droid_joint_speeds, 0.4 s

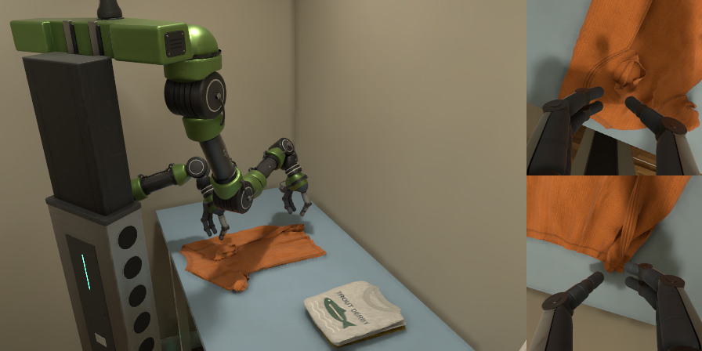R joints -6 17 84 -41 -107 -87, 560 -238 888, 0 0 -100, 13 99 0, 28, tips 0 -23 146, 12 22 147, -12 22 147. L joints -49 -10 116 31 -80 129, 274 -82 887, 0 0 -100, -19 -98 0, 30, tips 0 24 146, 12 -23 147, -12 -23 147. Torso joints 688. Base. Camera -771 -1006 1693, 76 52 -39, 56 -83 -3

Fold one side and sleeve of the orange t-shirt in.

[-0.09, -0.09, -0.07, 0.07, -0.08, 0.36, 0.73, 0.000, -0.003, 0.000, 0.000, 0.000, 0.000, 0.000, 0.000, 0.000, -0.03, 0.00, -0.23, 0.08, 0.12, -0.23, 0.75, 0.000, 0.000, 0.000, 0.000, 0.000, 0.000, 0.000, 0.000, 0.000, 0.000, 0.000, 0.000, 0.000]
